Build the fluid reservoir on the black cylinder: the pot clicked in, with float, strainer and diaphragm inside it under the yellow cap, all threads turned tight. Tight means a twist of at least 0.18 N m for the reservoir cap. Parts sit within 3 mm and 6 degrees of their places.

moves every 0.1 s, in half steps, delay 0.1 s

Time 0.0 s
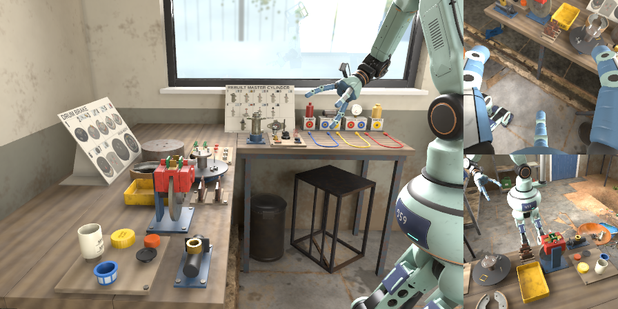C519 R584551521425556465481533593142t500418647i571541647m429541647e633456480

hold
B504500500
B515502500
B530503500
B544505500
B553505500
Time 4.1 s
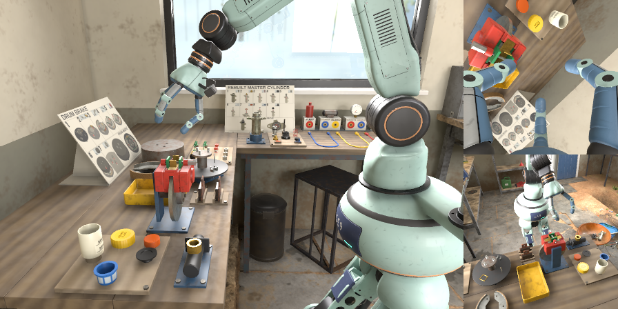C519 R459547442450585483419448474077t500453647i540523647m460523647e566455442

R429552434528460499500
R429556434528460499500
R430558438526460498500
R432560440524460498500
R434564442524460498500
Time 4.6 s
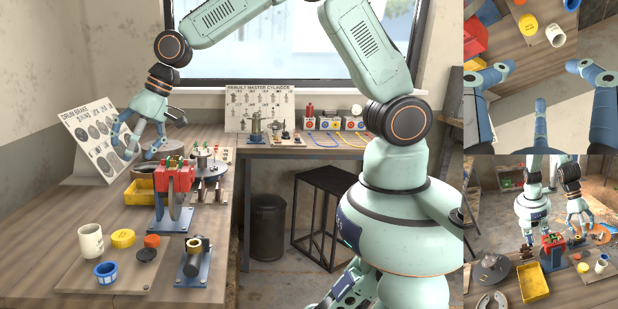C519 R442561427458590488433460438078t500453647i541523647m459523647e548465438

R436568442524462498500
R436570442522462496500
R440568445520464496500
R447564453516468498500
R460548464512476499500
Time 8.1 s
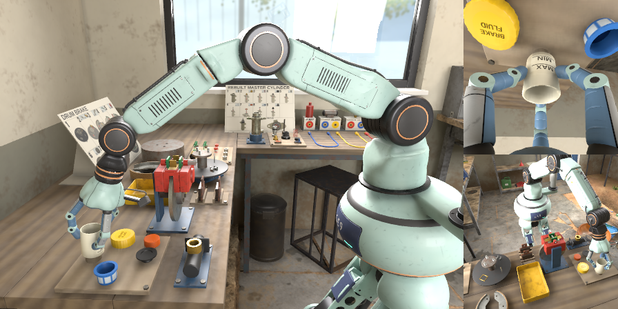C519 R422605409467594494468483407042t500472645i525515646m475515645e518503425

hold
R500478500
R500456500
R506434499
R518428498
R540440498500498498500
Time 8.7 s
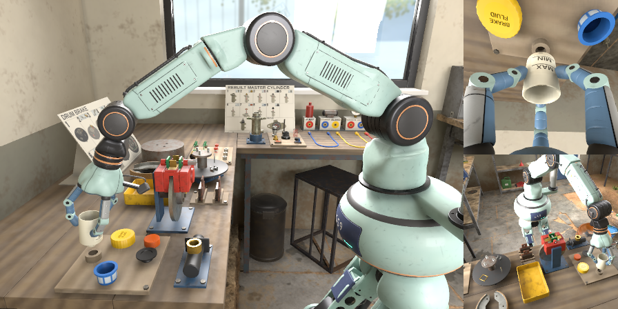C519 R423594408466594494468483407042t500472645i525516646m475515645e520498426

R564462498
R586482496502500496500
R598496495501500494500
R602502494499500494500
R602502496499500494500t500531484i461475471
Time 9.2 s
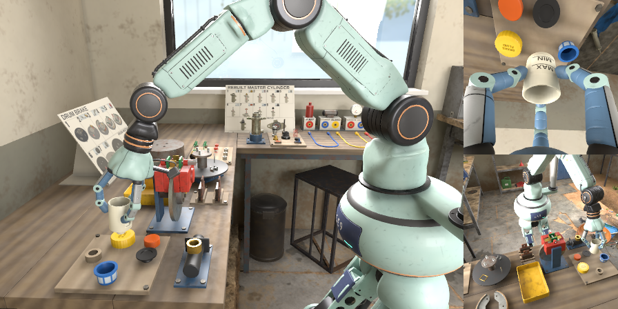C519 R444587407469595494468484407042t500472645i525516646m475515645e532481426

R602502496501500494500
R602502494501500494500
R596502495499500494500
R586502496499500494500
R566500498
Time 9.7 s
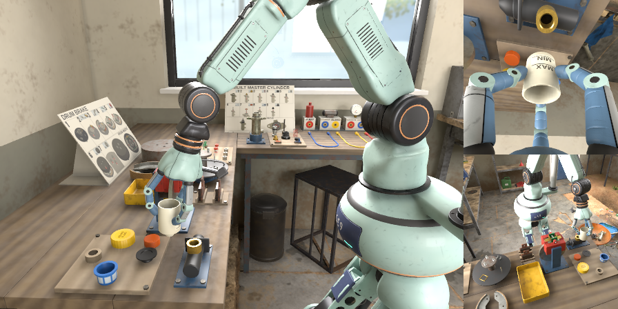C519 R473588406473596494468485407042t500471646i526515646m475515645e548466427

R542500498502500496500
R522500498
R506500499500500498500
hold
hold
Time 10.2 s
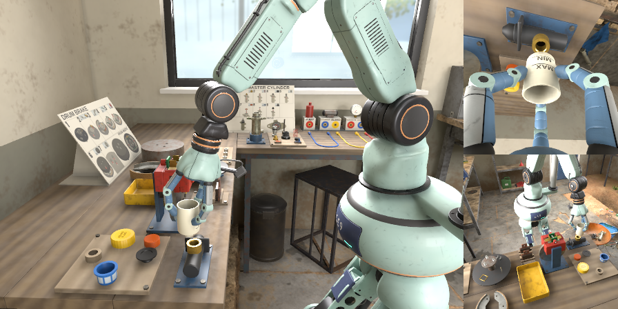C519 R479588406474596495467486407042t500471646i526515646m475515645e551464427

R508512501
R516524502
R514528503
R508526501
R502524500
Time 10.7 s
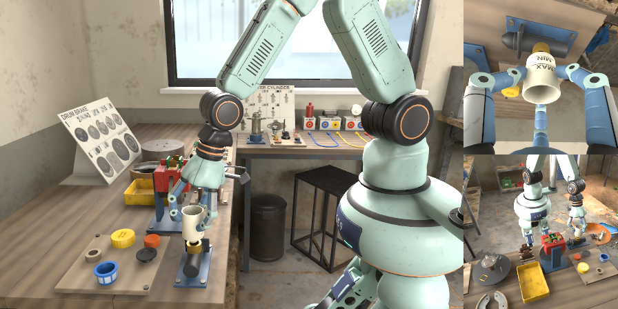C519 R481593406474597495467486407042t500471646i526515646m475515645e550465427

R500522500
R500512500
Ri461475470m537478475
R500500500
hold
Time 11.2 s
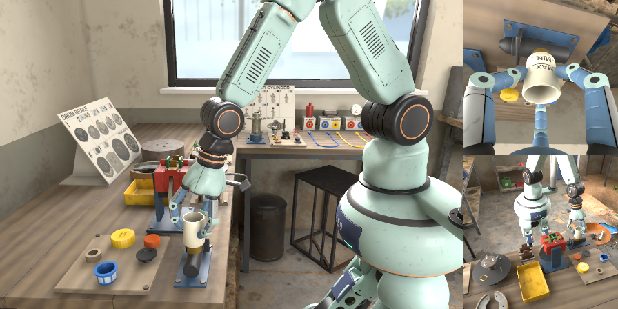C519 R481596406474597495467486407042t500471645i526515646m475515645e548467426

hold
R500506500
R500510500
R500516500
R500520500500500498500
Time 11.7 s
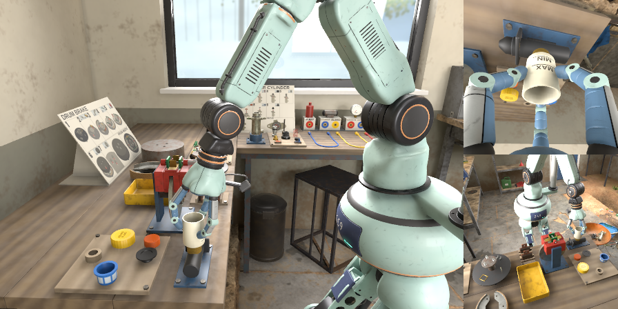C519 R481596406474596495467486407042t500471645i525515646m475515645e547467426

R500524500i461477473m538478474
R500526500
R500524500
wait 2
R500516500
R500510500
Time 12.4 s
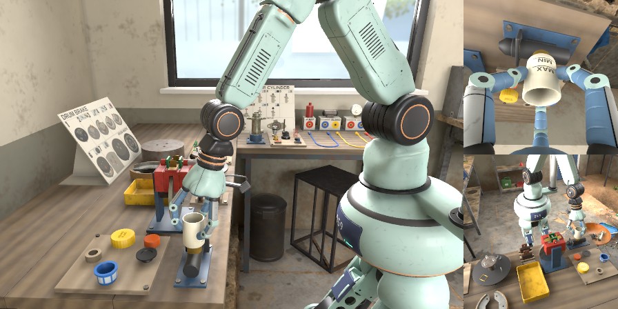C519 R482597406475597494468486406042t500472645i524517645m475515645e547468426

R498504500
R498498500
hold
R500500500
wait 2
Rt500516494i478486490m521487490
R500500500t500500501i499500500m501500500
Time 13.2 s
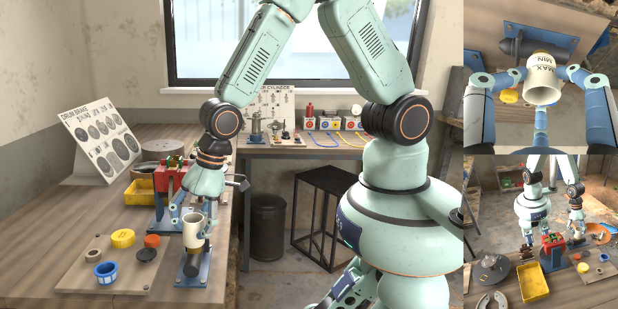C519 R481597406476597495467487406043t500472645i525516646m474515646e547467426

Rt500498500i501501500m498501500
Rt500496500i503502500m497502500
Rt500489500i509505500m491505500
Rt500485501i513506500m488506500
Rt500490501i509504500m492504500
Ri504501500
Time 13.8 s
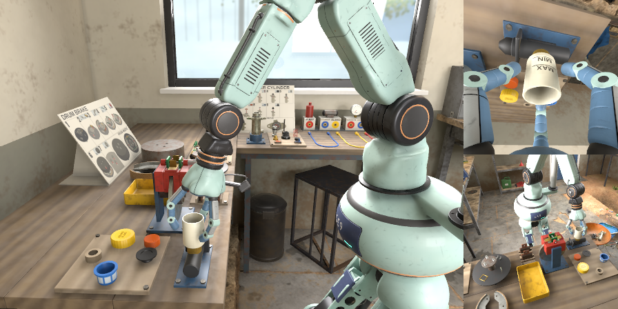C519 R481597406475597495467486407070t500457646i537523647m463522646e547467426

hold
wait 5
R500488500
R500468500
R500448500
R500432500
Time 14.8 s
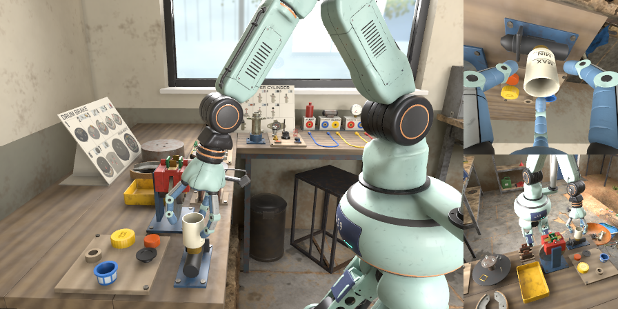C519 R481590406475597494467486407071t500456647i538522647m462522646e551464427

R492436505498508498500t500505500i496497500m504497500
R481456510498520496500
R468476517497532494500t500505500i496497500m504498500
R458492522497542492500t500504500i496498500m504498500
R452500527495548492500t500509498i489494497m511494497
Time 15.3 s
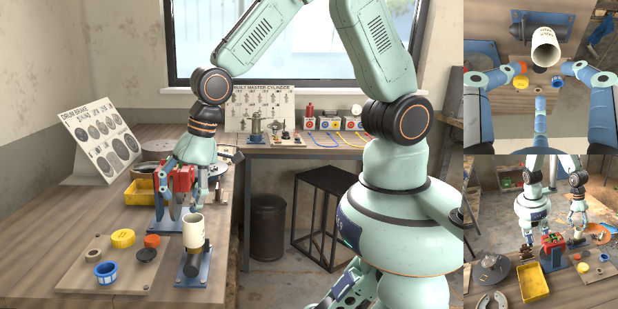C519 R477580409477597497451486414062t500461647i534519647m466519646e555462429

R449502529495552492500t500502500i498499500m502499500
R449500529495552492500t500511497i487492496m513493496
R449500529495552492500t500497501i503502502m497502502
R450502527495552490500i504502501
R450502527495552490500i507504502m493504502
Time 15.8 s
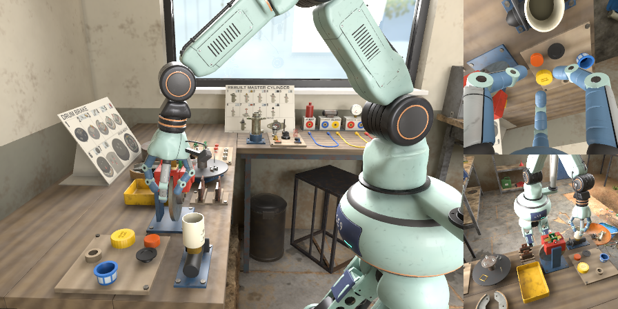C519 R463580417485599501416488448045t500468646i526515646m474515646e544469429

R454508525495552492500
R460518524497550492500
R473538515497546492500
R487562507495544494500
R496576502495542494500
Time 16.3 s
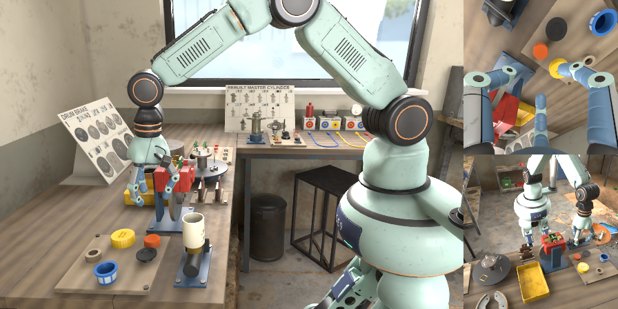C519 R453588422495600502400495496056t500464647i531518647m469518647e531482431

R500584502495544494500
R500578500497538494500
R500558498498528496500
R500532498498516498500
R500512500
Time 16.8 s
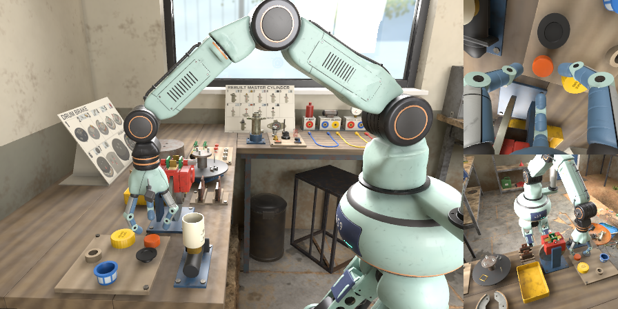C519 R453605422500600500403500526056t500464647i531518647m469518647e523492430

hold
R500500500500500500500
hold
R498510500
R496530500
R494542499t500505500i496497500m504497500
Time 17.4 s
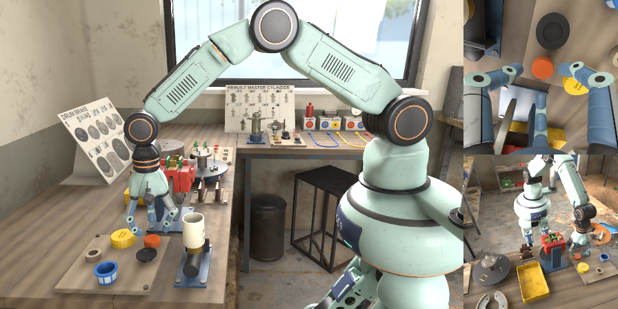C519 R453607422500600500404500526056t500464647i531518647m469518647e522494430

R496544498
R500530500t500505500i495498500m504497500
R502512500t500505500i495498500m504498500
Rt500505500i495498500m504498500
R500500500t500505500i496497500m504498500
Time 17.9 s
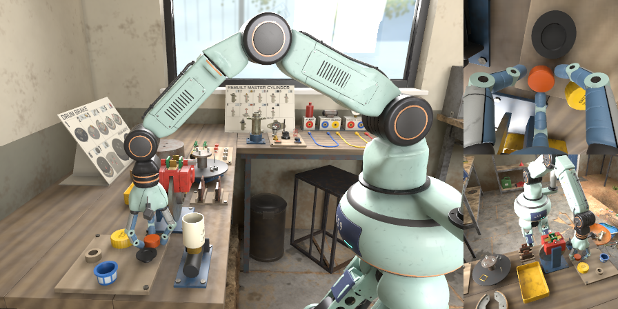C519 R453615422500600500404500526042t500471647i525515647m474515647e520498430

Rt500505500i496497500m504498500
Rt500505500i496497500m504498500
Rt500501500i499499500m501499500
R500488500t500504498i494497497m505497497
R500468500t500506497i492496496m508496496
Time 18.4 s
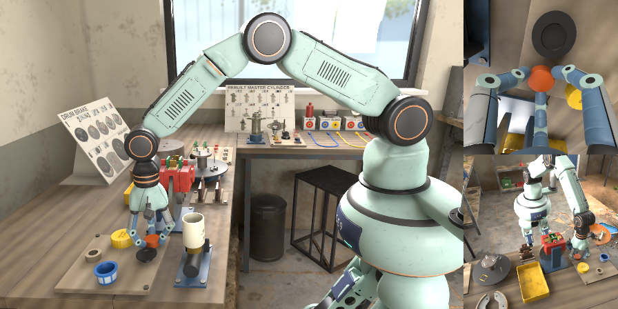C519 R453615422500600500404500526035t500475647i522513647m477513647e520497430

R506442497m507496497
R513418493t500505498
R525410486
R538412478
R555424469
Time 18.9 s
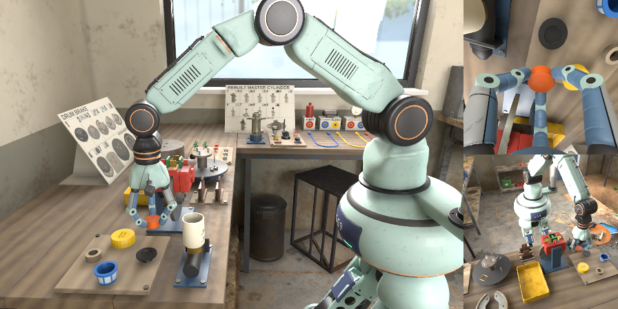C519 R457596420500600500404500526034t500476646i521512646m477513646e530483430

R571440461
R580458454
R580478454
R567492461
R551498471
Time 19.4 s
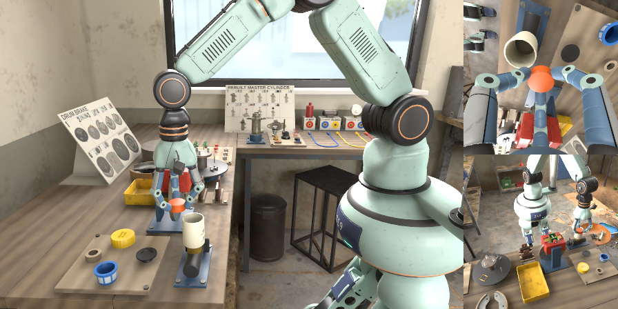C519 R474584410500600500403500526034t500476646i521512646m477513646e543471427

R532500483
R511500493
hold
hold
hold
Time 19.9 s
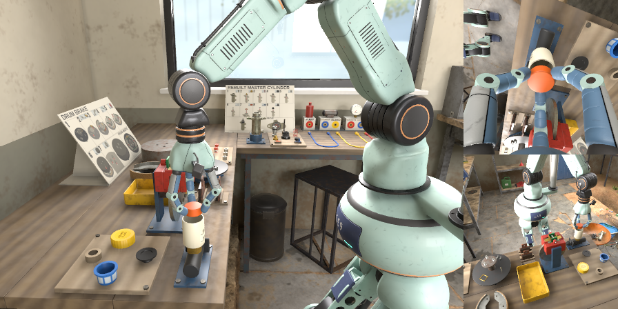C519 R482583406500600500404500526034t500476646i521512646m477513646e547467426

R500510500
R498520500
R498522498
R500518500
R500510500
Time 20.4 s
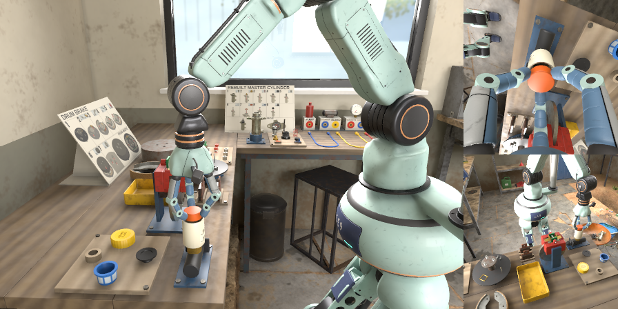C519 R481587406500600500404500526034t500476646i521512646m477513646e545469425

Rt500504498i495497498m505498498
Rt500501500i498499500m502499500
Rt500499500i501501500m499501500
Rt500497500i503502500m497502500
Rt500495500i505503500m496503500
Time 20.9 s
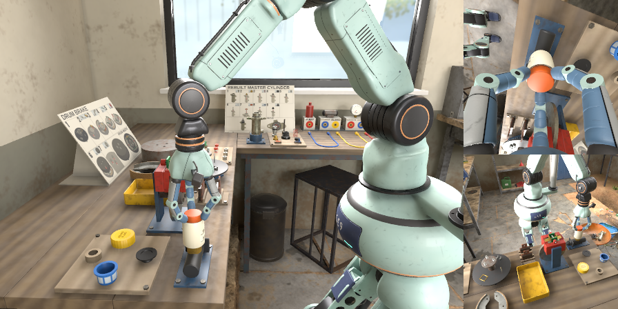C519 R481588406500600500404500526035t500475647i522512646m476513647e545469425

Rt500491500i508505500m493505500
Ri506504500m495503500
hold
hold
hold
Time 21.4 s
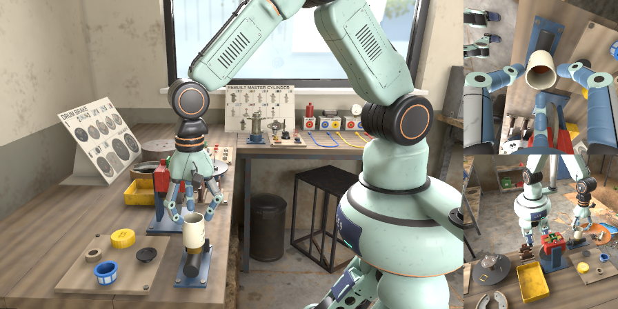C519 R481588406500600500404500526054t500465647i530518646m470517646e545469425

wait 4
R496482498t500495500i504502500m496502500
R487466495
R467472487m497502500
R442486480t500499500
R421500471
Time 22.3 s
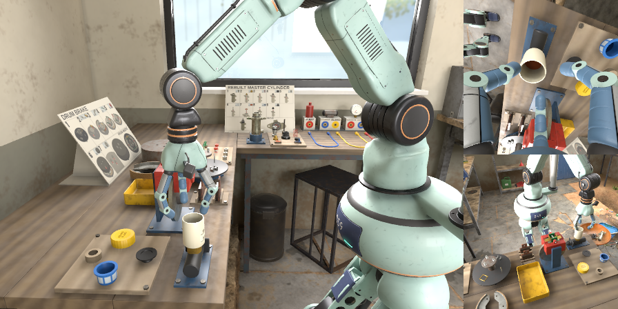C519 R475583403500600500404500526062t500460647i534520646m466519646e543471424

R406506467
R404512465
R404518465
R406530467
R411542468
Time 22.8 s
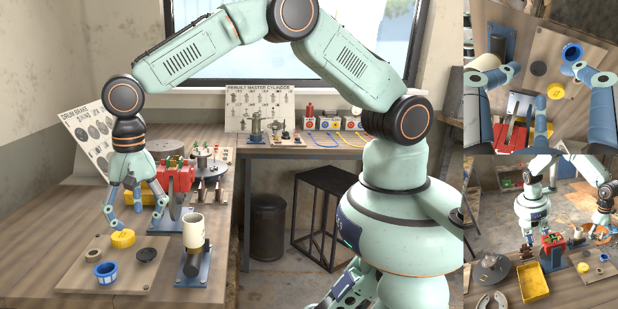C519 R449586394501600500404501526063t500460647i534520646m466520646e526492418

R425560473
R444570481
R469560489
R489542495
R498522498
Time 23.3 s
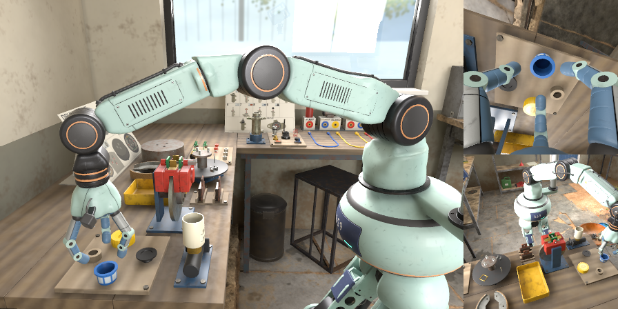C519 R437601390501600500404501526063t500460647i534520646m466520646e516514414

hold
hold
hold
R498520502
R498538504t500505500i496498500m504498500
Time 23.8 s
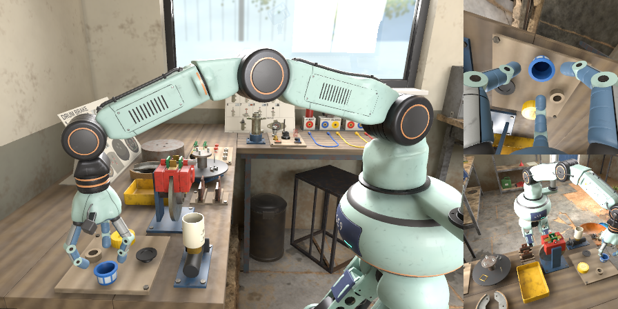C519 R436603389500600500403500526063t500460647i534520646m466520646e516515414

R498544504
R498536502t500505500i496498500m504498500
R500522500t500505500i496498500m504498500
Rt500505500i497498500m504498500
Rt500505500i497498500m504498500
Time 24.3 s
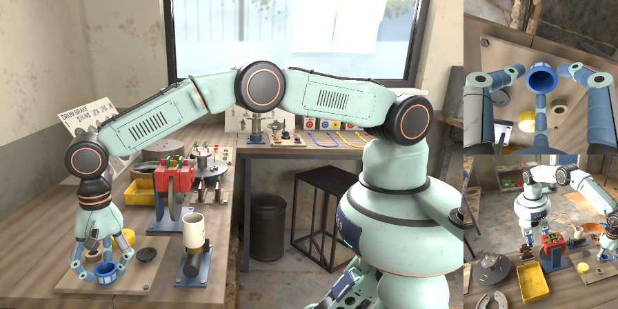C519 R436611390500600500404500526049t500469647i528517646m472517646e514520414

Rt500505500i497498500m504497500
Rt500505500i497498500m504497500
Rt500501500i499499500m501499500
R500496500t500503499i496497499m504498499
R500478500m504498498
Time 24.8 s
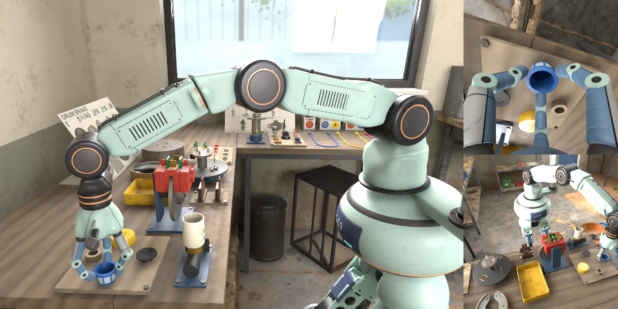C519 R436611390500600500403500526044t500471647i527516647m474515647e514520414

R504456502
R515430505
R525412508i496498499
R544410516
R562420522500500500500
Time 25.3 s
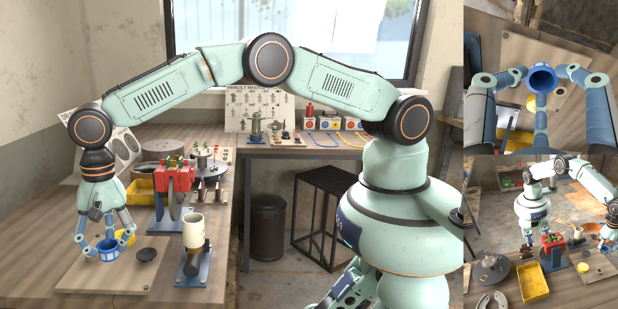C519 R440595391500600500403500526044t500472647i527516647m474515646e518508415

R579436529
R591452531
R596468533
R598478535
R596488533
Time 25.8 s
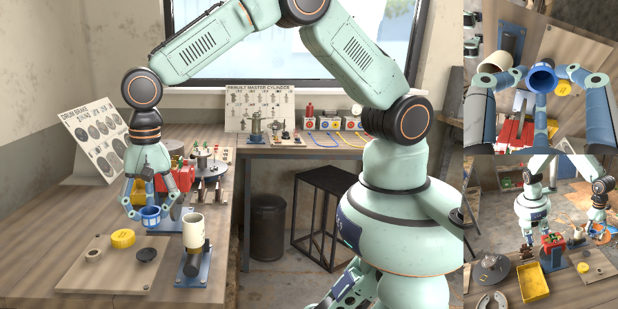C519 R463581399499600500403499526044t500472647i527516647m474515646e535480421

R587494530
R567498524
R546500516
R523502508
hold
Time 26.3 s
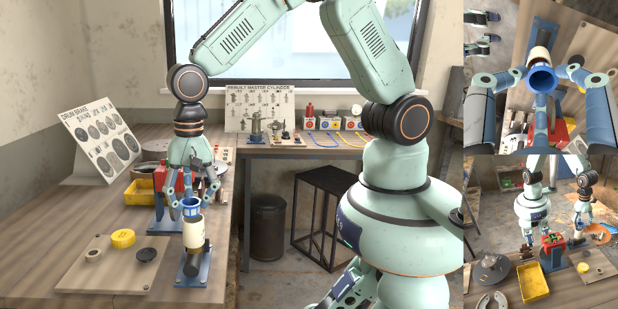C519 R481580406499600500404499526044t500472647i527516647m474515646e548467426

hold
R500500500
R500502500
R500514500
R500526500
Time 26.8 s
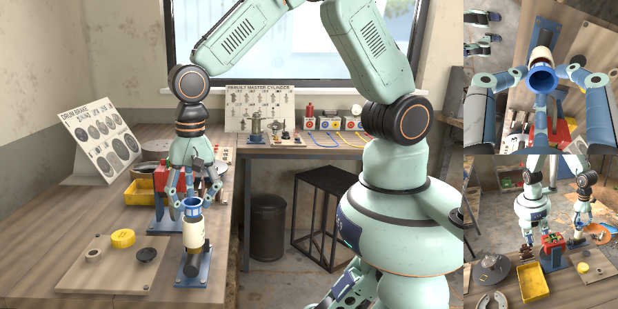C519 R482581406500600500404500526044t500472647i527516647m474515646e548466426

R500530500
R500530500
R502526500
R500518500
R500510500
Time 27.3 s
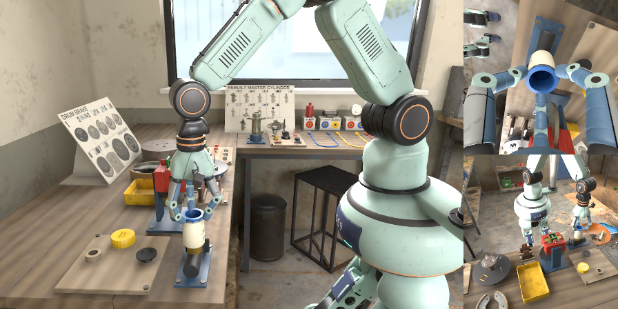C519 R482589406500600500404500526044t500472647i527516647m474515646e545469425

Rt500502499i497499499m502498500
Rt500501500i499500500m501499500
Rt500499500i501500500m499501500
Rt500497500i503501500m498502500
Rt500495500i505502500m496503500
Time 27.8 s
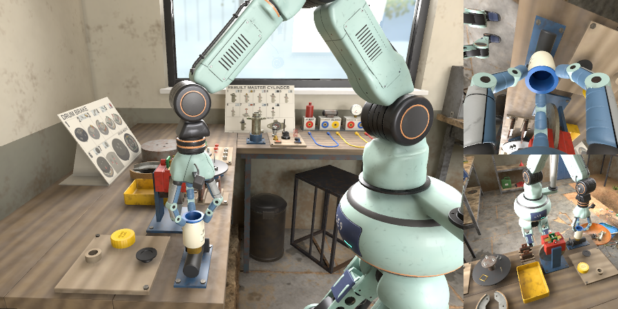C519 R482589406500600500404500526046t500471647i527516647m473516647e544470425

Rt500490500i508504500m492504500
Ri505503500m494503500
hold
Rm499500500
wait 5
R498480500
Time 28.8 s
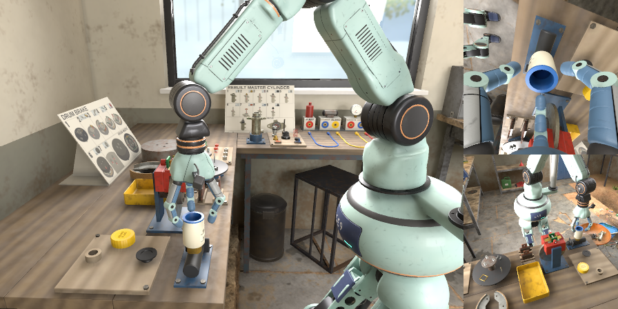C519 R482589406500600500404500526063t500460647i534520647m466520647e544470425

R492460501
R474462502
R452478503
R426500501
R410518503
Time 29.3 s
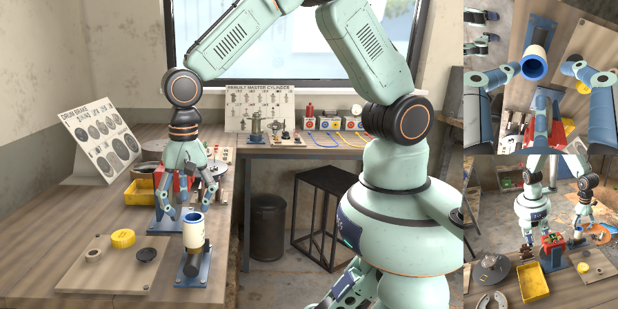C519 R476582406500600500403500526063t500460647i534520647m466520647e544470426

R410542505
R422562504500500500500
R442580502
R464586501
R486570501
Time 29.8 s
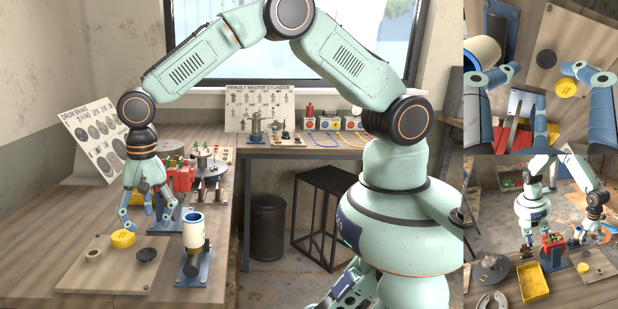C519 R455595407501600500404501526063t500460647i534520647m466520647e527488424

R496548500
R500522500
hold
hold
hold
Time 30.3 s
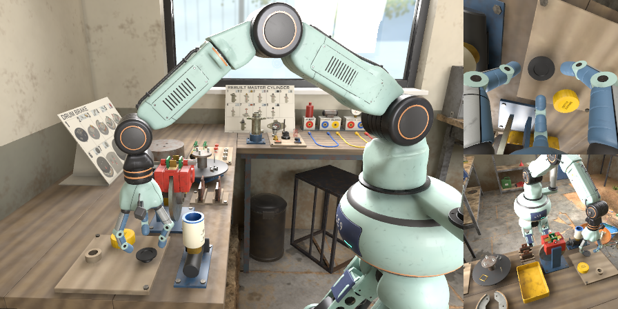C519 R453606407500600500404500526063t500460647i534520647m466520647e523495423

R500520498
R500540498t500506500i495497500m505497500
R500544498
R500534500t500506500
R500520500t500506500i495497500m505497500
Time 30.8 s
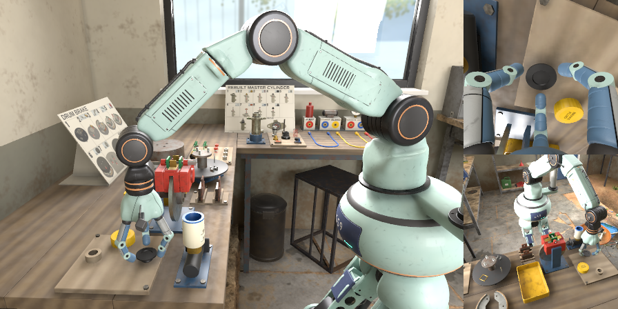C519 R453613407501600500404501526054t500465647i530517647m470517647e521498422

R500508500t500506500i495497500
Rt500506500i495497500m505497500
Rt500502500i499499500m501500500
Rt500504498i495497498m505497498
hold
R500496500
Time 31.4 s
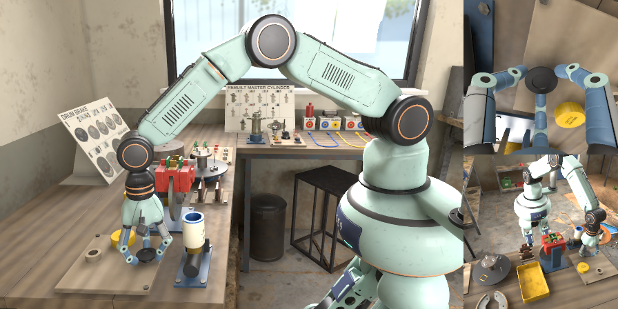C519 R453615407500600500404500526044t500471647i526515647m473515647e520500422

R500478500
R500456500
R502430500
R506410499
R518402498
